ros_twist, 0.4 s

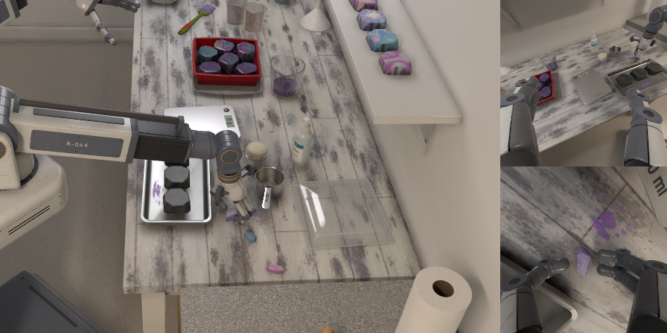R 469 -512 7, 10 -5 -99, -5 -100 5, 36, tips 0 -27 129, 12 25 131, -12 25 131. L 584 5 317, 42 -76 -50, -90 -38 -20, 126, tips 0 75 145, 12 -74 147, -12 -74 147. Camera -533 -1256 1308, 61 43 -67, 63 -77 8

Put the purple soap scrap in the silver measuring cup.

right_twist: {linear: {x: 0.003, y: 0.000, z: -0.019}, angular: {x: 0.00, y: 0.00, z: 0.00}}
right_gripper: {position: 0.035}
right_thumb: {thumb_x: 0.000, thumb_y: 0.005, thumb_z: 0.001}
right_index: {index_x: 0.000, index_y: -0.005, index_z: 0.000}
right_middle: {middle_x: 0.000, middle_y: -0.004, middle_z: 0.001}
left_twist: {linear: {x: 0.000, y: 0.001, z: 0.000}, angular: {x: 0.00, y: 0.00, z: 0.00}}
left_gripper: {position: 0.126}
left_thumb: {thumb_x: 0.000, thumb_y: 0.000, thumb_z: 0.000}
left_index: {index_x: 0.000, index_y: 0.000, index_z: 0.000}
left_middle: {middle_x: 0.000, middle_y: 0.000, middle_z: 0.000}
